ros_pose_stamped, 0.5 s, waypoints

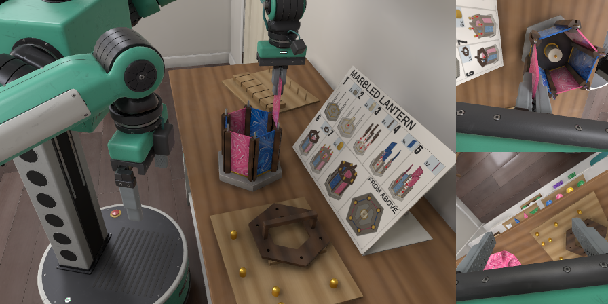R 400 -418 322, 0 0 -100, 0 100 0, 110. L 572 41 258, 1 -6 -100, -96 -26 0, 2. Base. Camera 599 -825 740, -14 77 -63, 98 18 1
right_pose: {position: {x: 0.4003, y: -0.4176, z: 0.3222}, orientation: {x: 0.000, y: -1.000, z: -0.001, w: 0.001}}
right_gripper: {position: 0.1100}
left_pose: {position: {x: 0.5719, y: 0.0414, z: 0.2583}, orientation: {x: 0.794, y: -0.607, z: 0.022, w: 0.019}}
left_gripper: {position: 0.0022}
base: {forward: 0.0000, left: 0.0000, turn_left: 0.000}

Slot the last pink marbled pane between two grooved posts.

right_pose: {position: {x: 0.4003, y: -0.4180, z: 0.3220}, orientation: {x: 0.000, y: -1.000, z: 0.000, w: 0.001}}
left_pose: {position: {x: 0.5743, y: 0.0325, z: 0.2394}, orientation: {x: 0.795, y: -0.607, z: -0.004, w: 0.002}}
left_gripper: {position: 0.0002}
